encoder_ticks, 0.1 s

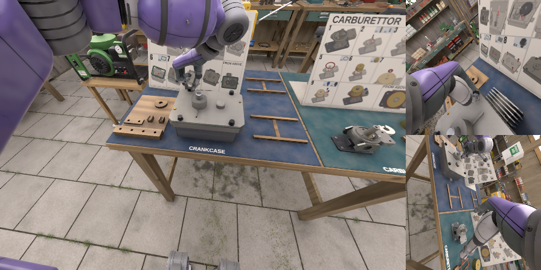R joints 79 137 -33 130 -48 45 137, 348 -386 242, 27 -32 -91, 76 65 0, 96, tips 15 -12 123, 21 106 124, 4 106 125, -13 107 122. L joints 141 12 -112 76 83 -105 131, 597 110 105, 2 5 -100, -29 -96 -5, 1, tips 15 -35 124, 16 -58 125, 6 -43 73, -10 -41 65. Torso joints 349. Base. Camera 184 10 360, 63 8 -77, 13 -99 0
2952,3612,1678,3525,1503,2557,3609,96,15,-12,123,21,106,124,4,106,125,-13,107,122,3657,2186,773,2917,2996,854,3534,1,15,-35,124,16,-58,125,6,-43,73,-10,-41,65,349,0,0,2048

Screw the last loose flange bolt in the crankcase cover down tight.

2953,3612,1678,3525,1503,2558,3609,96,15,-12,123,21,106,124,4,106,125,-13,107,122,3673,2226,770,2997,2955,909,3470,0,17,-50,118,19,-43,119,6,-43,70,-10,-40,62,349,0,0,2048
